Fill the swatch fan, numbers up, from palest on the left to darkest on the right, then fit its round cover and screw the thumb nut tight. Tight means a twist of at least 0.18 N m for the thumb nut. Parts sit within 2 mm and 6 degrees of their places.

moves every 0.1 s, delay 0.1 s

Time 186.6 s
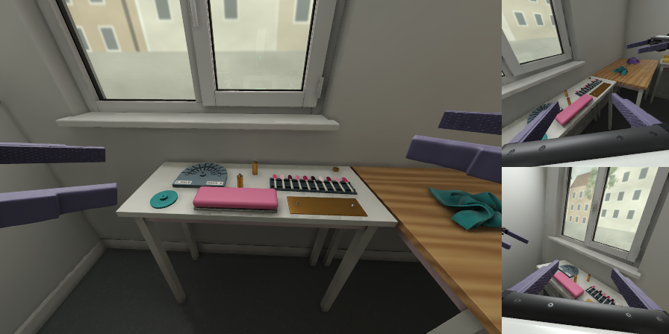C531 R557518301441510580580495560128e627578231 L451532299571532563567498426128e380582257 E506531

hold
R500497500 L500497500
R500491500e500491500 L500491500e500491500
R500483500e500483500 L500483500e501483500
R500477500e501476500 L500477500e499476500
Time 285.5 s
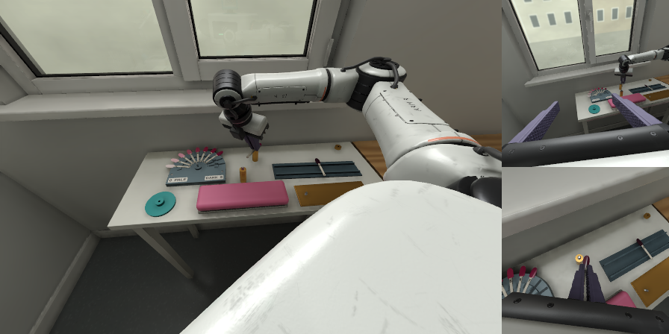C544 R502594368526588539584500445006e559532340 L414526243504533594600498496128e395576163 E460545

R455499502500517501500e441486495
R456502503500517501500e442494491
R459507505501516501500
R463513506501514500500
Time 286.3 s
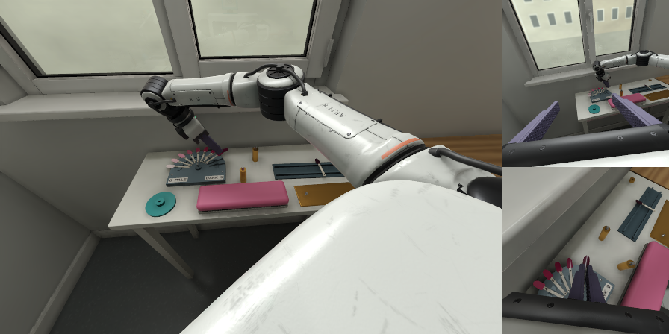C544 R470602371540588525553499415006e514533332 L414527243504533594600498496128e395576163 E460545

R500514506
R500509503
hold
hold
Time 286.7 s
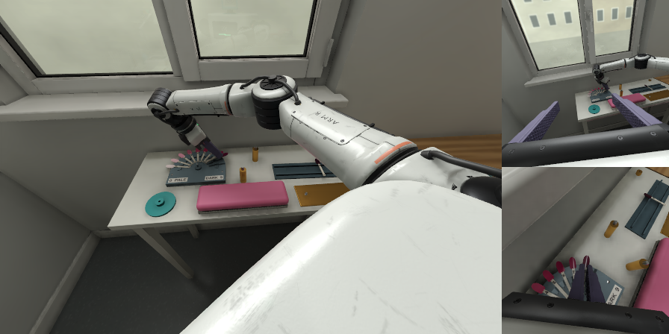C544 R469608374540588525553500415006e512537331 L414527243504533594600498496128e395576163 E460545

hold
hold
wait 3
R501504500500500499500
R501507500500501499500
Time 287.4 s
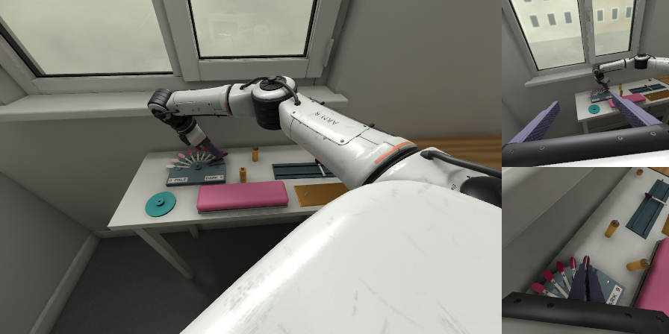C544 R469608374540588525553500415006e512537331 L414527243504532594600498496128e395576163 E460545

R500507500
R500506500
R500504500
R500503500501500500514
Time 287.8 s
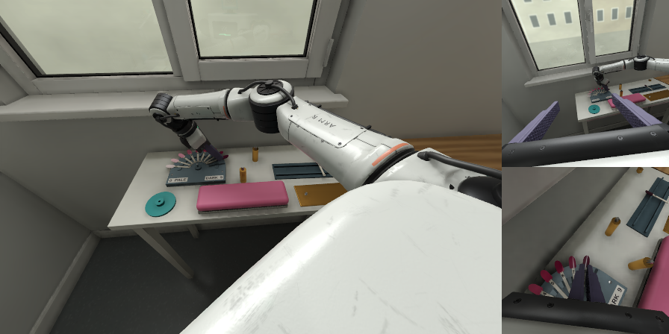C544 R469611374541588525553500415006e511539331 L414527243504532594600498496128e395576163 E460545

hold
hold
hold
hold
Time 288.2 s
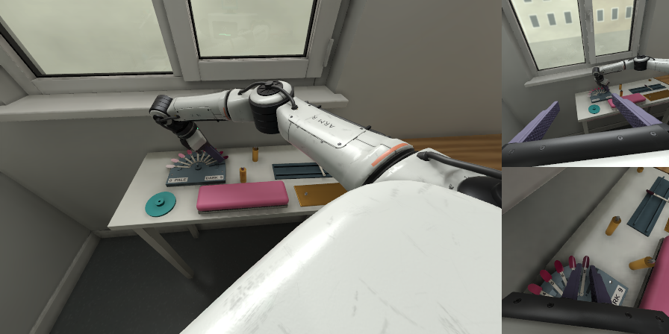C544 R469612374541588526553500415020e511539331 L414527243504533594600498496128e395576163 E460545

hold
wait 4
R500496499
R500491498
R501483493
